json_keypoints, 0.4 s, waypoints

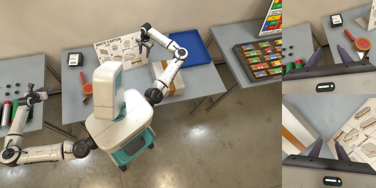R 437 -481 198, -1 4 -100, 96 29 0, 55. L 614 268 204, 58 -39 -71, -57 -82 -1, 70. Base. Camera -213 73 1264, 33 -27 -91, -62 -79 1
{"right": {"points": [438.2, -485.5, 318.2, 401.2, -491.7, 198.3, 472.8, -470.3, 198.4]}, "left": {"points": [544.7, 315.5, 290.0, 588.2, 231.5, 203.7, 639.7, 304.8, 204.8]}, "base": [0.0, 0.0, 0.000]}

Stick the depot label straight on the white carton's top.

{"right": {"points": [438.7, -485.6, 317.9, 401.5, -492.0, 198.0, 473.1, -470.6, 197.9]}, "left": {"points": [543.8, 315.6, 290.0, 587.6, 231.6, 203.8, 639.0, 304.9, 205.0]}, "base": [26.8, -2.9, -0.196]}
